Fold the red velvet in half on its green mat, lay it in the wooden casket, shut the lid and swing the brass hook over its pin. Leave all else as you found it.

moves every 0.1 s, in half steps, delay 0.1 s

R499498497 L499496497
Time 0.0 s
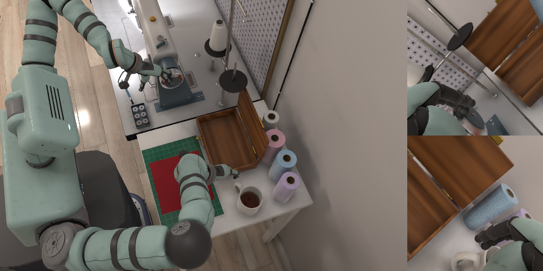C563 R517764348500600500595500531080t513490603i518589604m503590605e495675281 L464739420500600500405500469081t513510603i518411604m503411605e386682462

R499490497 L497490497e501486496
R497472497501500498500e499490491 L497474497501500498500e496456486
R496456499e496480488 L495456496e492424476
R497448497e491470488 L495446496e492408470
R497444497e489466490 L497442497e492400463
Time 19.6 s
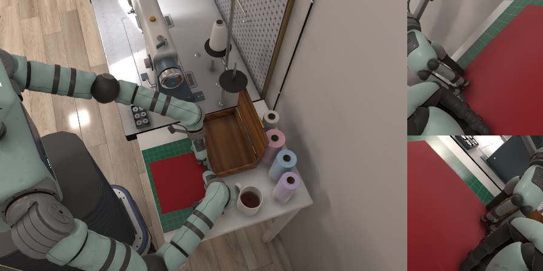C563 R508795353500600501478499598026t512501604i517540604m504540605e469746276 L501795376501600499461502592027t512500604i517460604m504459604e426728409

R495504509t500504500i500498500m500497501 L498504492t501493500i500499500m500499500
R495504509i500502501m500501501 L497504494t501482500i499504498m500501499
Rt501515500i500497498m500499499 L496504495t502472498i499509495m500502497
Rt501525498i499490495m500497497 Lt502469497i499511494m500504497
Rt502531496i498487493m501494496 Lm500504498
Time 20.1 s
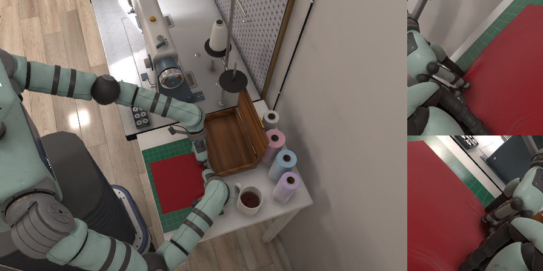C563 R508795354501600501478499598019t512504604i517536603m504536603e469747277 L501795375501600500461501592016t512495605i516469600m504463602e427728408

Rt503531495i498488494m501493497 Lt503469495i499507497m501507499
Rt503527494m501496499 Lt503473494
Rt502521494 Lt503475494
Rt502522494 Lt503476493
Rt503523494
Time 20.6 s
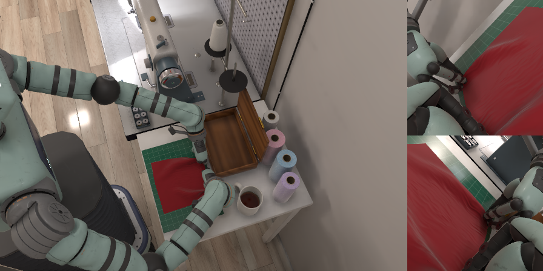C563 R508795354501600501478499598000t512519604i516529600m504531601e469747277 L501795375501600499461501592000t512481603i516472599m505470601e427728408

hold
hold
Rt503523493 Li499505497
Lt503478494
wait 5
R491486499503500490500 L495486497503500488500e484510555
R485468498506500478500 L487468495509500477500
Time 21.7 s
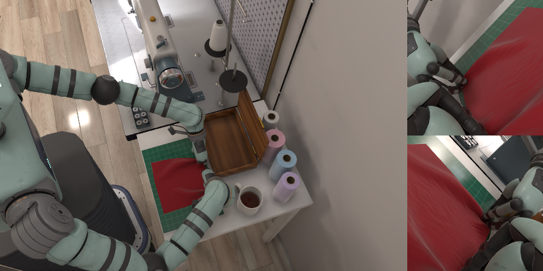C563 R507795354503600502478499598000t512521604i516530601m504531601e468747275 L502794374505600501461501592000t511474603i516471600m504467603e425729413

R482458499506502473500 L476460493510502476500
R480458498507502476500 L475458495507502476500
R488474497505500484500 L484474495504502486500t504486495
R494490499 L494490499
R500498500
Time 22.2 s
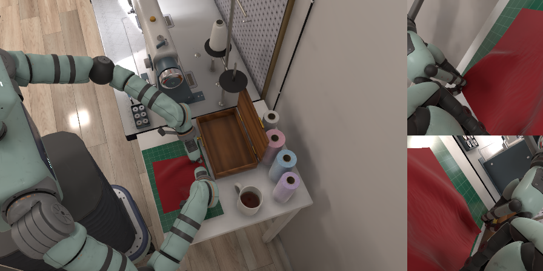C563 R505787354521598506479499598000t512521604i517531601m504531602e464747268 L498787373520598507462502593000t509470602i516470601m504467603e420728427

hold
hold
Li500503498m501501497
hold
L497498501t505489496i500503498m500501497
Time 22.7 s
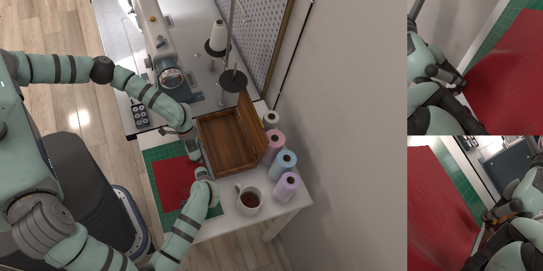C563 R505787354520598506479499598000t512521604i517531601m504532602e464747268 L499787374520598506462502593000t509470602i516469601m504463603e420728427

R499504502498500503500 L501500503497498505500t504495499i501494502m499494500
R501508503499500506500 L503502506495496509500t503506501i502482504m499484502
R502508501499500506500 L505504507497496510500t503513502i502470505m499481502
R502510501499500506500 L505504507497496510500i502476503m500481502
R499510502498500508500 L503504506494496510500i500485501
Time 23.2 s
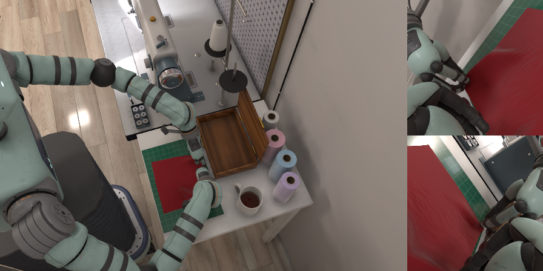C563 R506790354516599505479499598000t512521604i517531601m504532602e465747270 L500789375513599504459502591022t512479603i518444606m503445605e422728424

R499510502498500508500 L501504505494498510500
R502508501497500505500 L503504506497496510500t500501501
R502506501497500505500 L503504506497496510500t501500501
R499506502 L503504506495496509500
R499504502498500503500 L501502505496496507500
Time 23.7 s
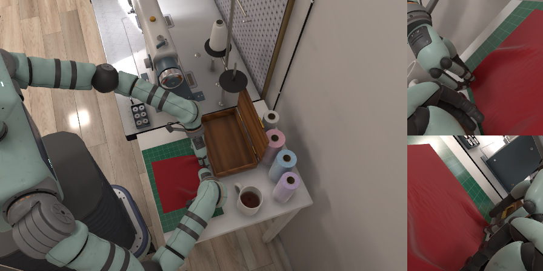C563 R506793354510599503479499598000t512521604i517531601m504532602e466747272 L501791376503600499456502590031t513483605i518439606m503439606e425728417

Li500501500
R497498501
hold
hold
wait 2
L497502501
